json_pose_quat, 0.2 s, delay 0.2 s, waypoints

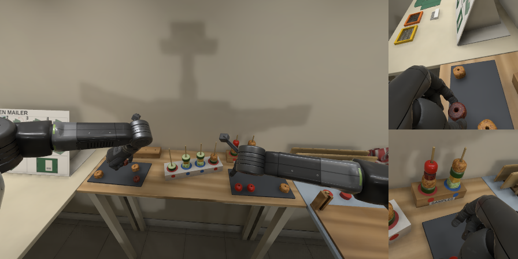R 525 -89 94, 22 26 -94, 78 -63 0, 35, tips 15 12 124, 15 81 126, 6 44 74, -10 41 66, -21 39 59. L 485 379 105, 32 13 -94, 39 -92 1, 13, tips 15 -27 124, 15 -65 126, 7 -44 69, -10 -40 62, -21 -40 56. Base. Camera 89 16 549, 83 14 -54, 16 -99 0
{"right": {"position": [0.525, -0.089, 0.094], "rotation": [0.074, -0.889, -0.425, -0.157], "gripper": 0.035, "thumb": [0.015, 0.012, 0.124], "index": [0.015, 0.081, 0.126], "middle": [0.006, 0.044, 0.074], "ring": [-0.010, 0.041, 0.066], "little": [-0.021, 0.039, 0.059]}, "left": {"position": [0.485, 0.379, 0.105], "rotation": [0.032, -0.965, -0.195, -0.173], "gripper": 0.013, "thumb": [0.015, -0.027, 0.124], "index": [0.015, -0.065, 0.126], "middle": [0.007, -0.044, 0.069], "ring": [-0.010, -0.040, 0.062], "little": [-0.021, -0.040, 0.056]}, "base": [0.000, 0.000, 0.000]}

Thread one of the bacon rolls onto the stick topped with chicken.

{"right": {"position": [0.524, -0.148, 0.088], "rotation": [0.075, -0.887, -0.428, -0.156], "middle": [0.006, 0.044, 0.073], "little": [-0.021, 0.039, 0.060]}, "left": {"position": [0.493, 0.328, 0.134], "rotation": [0.024, -0.973, -0.148, -0.174], "gripper": 0.000, "thumb": [0.016, -0.032, 0.123], "index": [0.016, -0.060, 0.125], "little": [-0.021, -0.039, 0.056]}, "base": [0.000, -0.001, 0.000]}
